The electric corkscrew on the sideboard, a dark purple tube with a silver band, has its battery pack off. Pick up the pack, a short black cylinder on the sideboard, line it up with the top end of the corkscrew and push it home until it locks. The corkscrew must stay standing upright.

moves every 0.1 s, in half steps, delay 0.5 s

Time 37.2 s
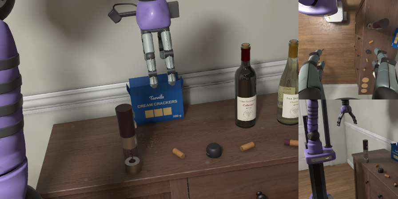C527 R495580438500600500491500600126t518426647i518574647m482574647r482426647e438520378

hold
R507510510t500506500i500494500m500494500r500506500
R518524527t500512500i500489500m500489500r500511500
R530540548i500489500m500489500r500511500
R538554561t500509499i500489499m500489499r500511499
R541562566t500506500i500489500m500489500r500511500
R541564566t500505500i500489500m500489500r500511500
R540564565t500506500i500488500m500488500r500512500
R538566564t500507500i500489500m500489500r500511500
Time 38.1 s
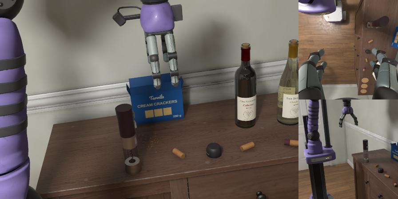C527 R498583442500600500491500600115t518435647i518565647m482565647r482434647e441521380

R539568562t500508500i500489500m500489500r500511500
R538570561t500508500i500495500m500495500r500505500
R537572558t500508500i500496500m500496500r500504500
R536572557t500509500i500498500m500498500r500502500
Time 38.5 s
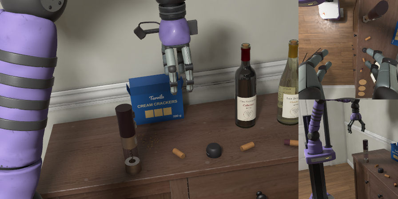C527 R507597457500600500491500600094t518443647i518553647m482553647r482447647e453526392

R535574554t500502500i500491499m500491499r500509499
R533578553t500514499i500473495m500473495r500527495
R531580549t500501500i500498500m500498500r500502500
R530582548t500501500i500507501m500507501r500493501
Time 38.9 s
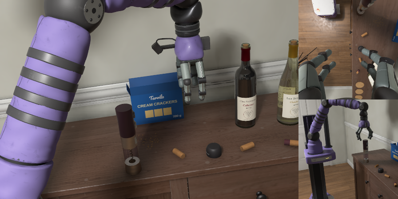C527 R515613471499600500491500600074t518452647i518542647m482542647r482458647e464535405

R526584543
R524588539
R521586532
R518580527
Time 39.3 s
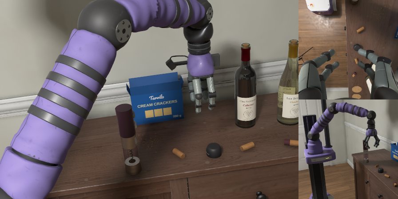C527 R523630483499600499491500600049t518463646i518527645m482527645r482473645e473548417

R511566520
R508552513
R504532508
R500512503
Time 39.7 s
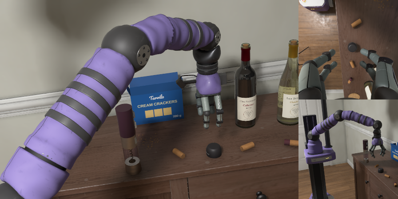C527 R529649492500600500491500600063t518460647i518539647m482539647r482461647e480564427

hold
hold
R500502500t500501500i500499500m500499500r500501500
R500520500t500505500i500495500m500495500r500505500
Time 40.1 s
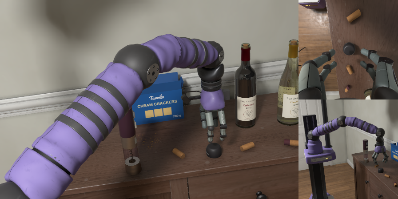C527 R531663496500600500491500600063t518460647i518540647m482540647r482460647e484576432

R499538502
R499548502t500505500i500495500m500495500r500505500
R499550502t500501500i500498500m500498500r500502500
R500544500t500510498i500485497m500485497r500515497
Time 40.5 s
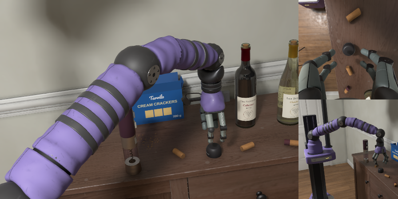C527 R531663496500600500491500600063t518460647i518540647m482540647r482460647e484577432

R500534500t500502500i500498500m500498500r500502500
R500520500t500505500i500495500m500495500r500505500
R500512500t500503501i500497501m500497501r500503501
Ri500496500m500496500r500504500
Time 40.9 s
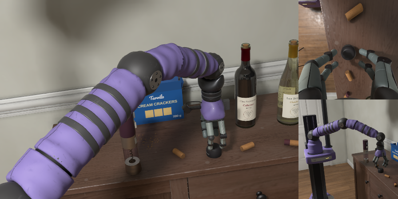C527 R531672497500600500491500600054t518465647i518535647m482535647r482465647e484581433

Rt500505500i500495500m500495500r500505500
Rt500505500i500495500m500495500r500505500
Rt500505500i500500501m500500501r500499500
Rt500508497i500488496m500488496r500512496
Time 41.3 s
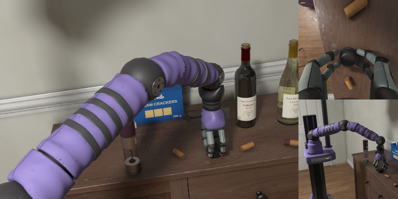C527 R531679497500600500491500600043t518470646i518529646m482529646r482471646e485585434

R498500499t500521492i500469487m500469487r500531487
Rt500524489i500464482m500463482r500536483
Ri500466484
Rt499523490i500466484
Rt499523490i500466483m500465483r500535483
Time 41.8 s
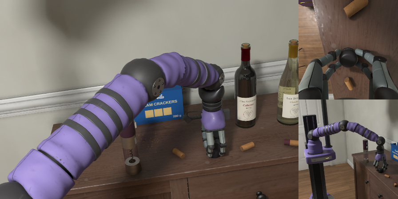C527 R531679497500600500491500600034t518476647i518526647m482526647r482474647e485585434

R500498500t499524489i500465482m500464482
Rt499525489i500464482r500536482
R500498500i500463481m500463481r500537481
Rt499526488i500462480m500462480r500538480
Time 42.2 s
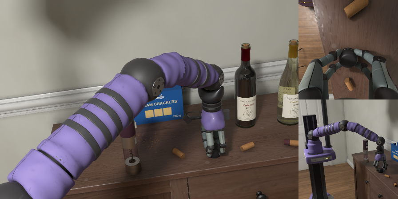C527 R531679497500600500491500600028t519478646i518522646m482522646r482477646e485585434

Rr500539480
Rt499527487i500461479m500460479r500539479
R498486499t499528486i500460477m500459477r500540478
R498466499i500459477r500541477
R494444498t499529486i500458476m500458476r500542477
R488422496t499530484i500456474m500456473r500544474
R479406492
R469400488t499530485
R460400484
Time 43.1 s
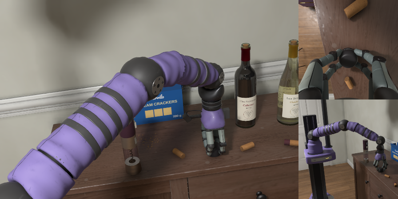C527 R531677497500600500491500600028t519479645i518522645m482522646r482478645e485585434

R451404483
R443408480e452424474
R438414480
R428418481
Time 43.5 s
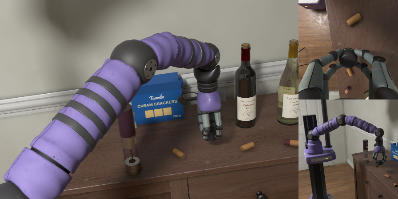C527 R527660495500600500491500600027t519479645i518522645m482522646r482478645e482574431

R423424480
R418432481
R411442484
R404452486
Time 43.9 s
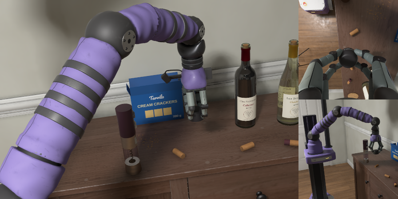C527 R516639491500600500491500600027t519479645i518522645m482522646r482478645e474556425

R399462490
R400474495
R408488501
R424498503
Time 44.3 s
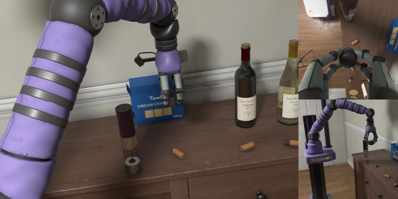C527 R499623487500600500491500600027t519479645i518522645m482522646r482478645e462541417

R443502504
R464502502
hold
R497500500
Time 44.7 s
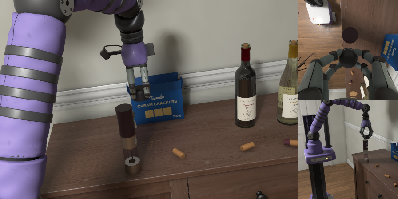C527 R477616485500600500491500600027t519479645i518522645m482522646r482478645e450533410

Ri501456473m501456473r501543474
Ri501456473m501456473r501543474
Ri501456473m501456473r501543474
R501500498i501456473m501456473r501543474
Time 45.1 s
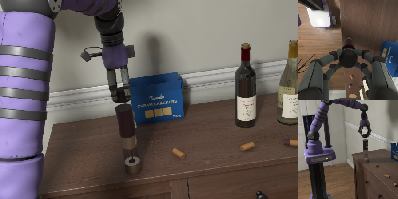C527 R466616485500600500491500600027t519479645i518522645m482522646r482478645e446531408

R500512500i501456473m501456473r501543474
R499522502i501456474m501456473r501543475
R499524502i501456474m501456473r501543475
R500520500i502456473m502456473r502543474
R500516500i502456473m502456473r502543474
